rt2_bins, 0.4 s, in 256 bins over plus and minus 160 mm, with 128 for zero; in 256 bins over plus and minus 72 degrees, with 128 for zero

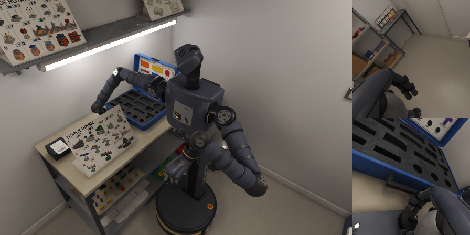R 148 -637 32, 0 0 -100, -94 33 0, 35, tips 16 21 125, 24 71 126, 6 71 125, -10 40 66, -21 39 60. L 437 202 385, 0 0 -100, -94 34 0, 21, tips 15 -29 125, 24 -65 125, 7 -65 125, -10 -41 66, -21 -39 60. Base. Camera 880 552 1192, -61 -47 -64, -63 78 2

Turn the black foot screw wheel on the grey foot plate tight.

0 128 128 128 128 128 105 209 130 147 122 127 119 125 127 121 124 128 127 125 129 128 125 128 128 128 128 128 128 198 128 128 128 128 128 128 128 128 128 128 128 128 128 128 128 128 128 128
